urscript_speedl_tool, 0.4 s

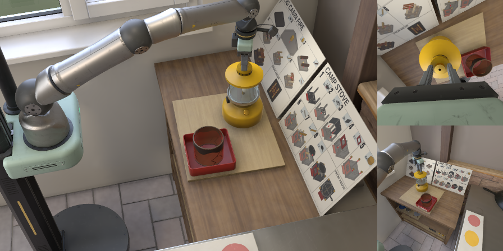R 135 1141 1314, 0 100 1, -14 1 -99, 36. Base. Camera 2209, -4 74 67, 100 5 0

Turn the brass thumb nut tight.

speedl(in_tool([0.000, 0.000, 0.000, 0.00, 0.00, -0.01]), a=5)
rq_move(211)
set_base([0.000, 0.000, 0.000])
